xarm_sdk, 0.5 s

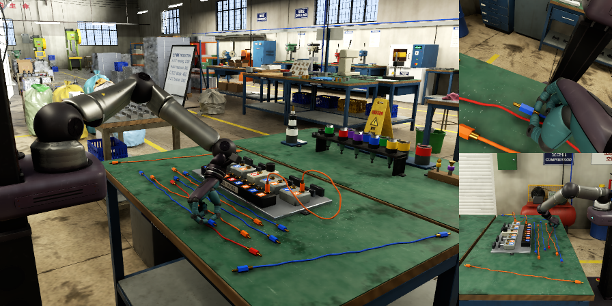R 402 -153 14, -1 -40 -91, -100 1 0, 0, tips 18 35 106, 19 56 108, 6 44 65, -10 41 58, -21 40 53. Base. Camera -91 -1014 510, 53 80 -27, 84 -55 0
arm.set_servo_cartesian([401.6, -152.8, 13.6, 179.9, -23.8, -90.7])
arm.set_gripper_position(0)
arm.move_thumb(17.7, 35.1, 106.3)
arm.move_index(18.6, 55.6, 107.8)
arm.move_middle(6.4, 43.7, 64.6)
arm.move_ring(-9.5, 40.7, 58.1)
arm.move_little(-21.3, 40.2, 52.5)
base.move(0.0, 0.0, 0.0)

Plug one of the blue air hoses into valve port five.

arm.set_servo_cartesian([404.2, -150.7, 21.9, 179.9, -22.3, -92.7])
arm.set_gripper_position(2)
arm.move_thumb(17.7, 41.1, 103.4)
arm.move_index(19.6, 49.6, 104.8)
arm.move_middle(6.4, 44.7, 64.8)
arm.move_ring(-10.5, 41.6, 57.2)
arm.move_little(-21.6, 41.2, 52.8)
base.move(-0.1, -0.1, 0.0)
